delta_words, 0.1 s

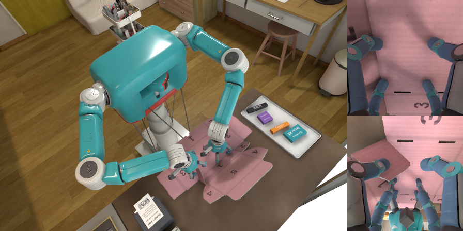R -33 887 323, 26 95 18, 8 -20 98, 58, tips 0 -36 123, 36 0 123, 0 36 123, -37 0 123. L 77 965 413, 2 100 0, -99 2 12, 80, tips 0 47 123, 46 0 123, 0 -47 123, -48 0 123. Base. Camera 1739, -12 82 55, 99 14 0

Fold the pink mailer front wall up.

R left 23 up 12 away 35 tipnear 5 open 1t500500500i500500500m500500500r501500500 L left 1 down 15 away 1 tipaway 0 open 1t500500501i508500501m500500500r507500502 B500500500
